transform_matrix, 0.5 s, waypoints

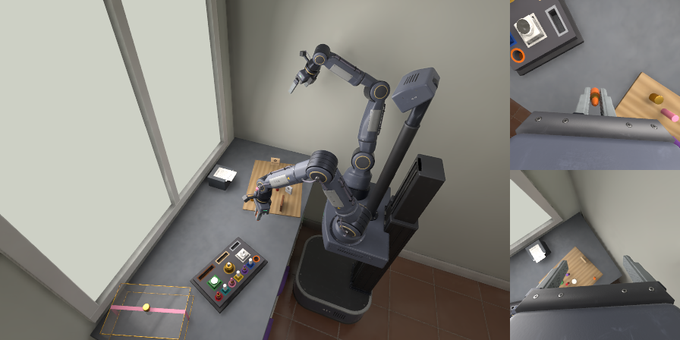R 462 -322 512, 41 -23 -88, -49 -87 0, 105. L 479 221 94, 14 11 -98, 60 -80 0, 17. Base. Camera 211 963 1169, 26 -67 -70, -93 -36 0
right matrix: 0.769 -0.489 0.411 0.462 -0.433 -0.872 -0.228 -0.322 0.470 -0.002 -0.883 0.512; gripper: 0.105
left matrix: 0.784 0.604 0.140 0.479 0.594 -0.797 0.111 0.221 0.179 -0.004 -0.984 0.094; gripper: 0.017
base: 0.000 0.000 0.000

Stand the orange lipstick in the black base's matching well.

right matrix: 0.769 -0.490 0.411 0.463 -0.433 -0.872 -0.229 -0.322 0.470 -0.002 -0.883 0.512
left matrix: 0.713 0.692 0.118 0.431 0.680 -0.722 0.129 0.362 0.174 -0.012 -0.985 0.091; gripper: 0.000
